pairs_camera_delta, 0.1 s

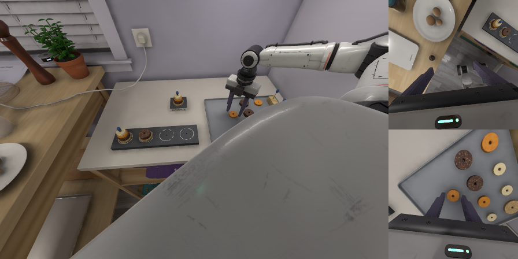R 199 -92 670, 0 61 80, 82 46 -35, 52. L -419 96 177, 0 60 80, 74 -54 40, 128. Base. Head -42 53. Camera 516, 0 -60 -80

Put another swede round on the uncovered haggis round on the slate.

R: position x=+0 y=+7 z=+10 rotation rx=+0.1 ry=+0.0 rz=+0.0 | base forward=+0 left=+0 turn_left=+0.0 | head pan=+0.1 tilt=+0.0
